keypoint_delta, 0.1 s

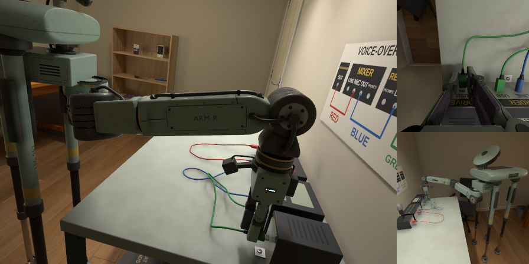R 157 324 355, 0 100 1, 20 -1 98, 16. Base. Camera 381, 5 36 93, 99 -14 0

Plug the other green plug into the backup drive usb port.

R510500498503500515496500484
